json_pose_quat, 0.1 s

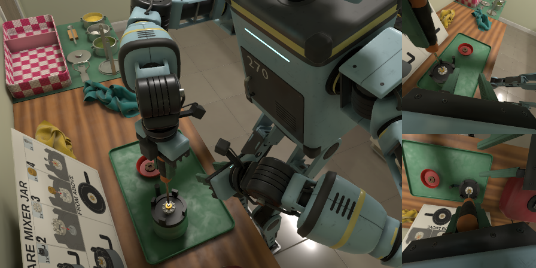R 482 105 258, 1 0 -100, -27 96 0, 29. L 383 136 211, 14 -75 -65, -99 -17 -2, 44. Base. Camera 638 496 821, -36 -57 -73, -86 52 2
{"right": {"position": [0.482, 0.105, 0.258], "rotation": [0.004, -0.135, 0.991, 0.000], "gripper": 0.029}, "left": {"position": [0.383, 0.136, 0.211], "rotation": [0.263, 0.692, -0.588, 0.325], "gripper": 0.044}, "base": [0.000, 0.000, 0.000]}

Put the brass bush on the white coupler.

{"right": {"position": [0.482, 0.105, 0.259], "rotation": [0.003, -0.156, 0.988, -0.001], "gripper": 0.000}}
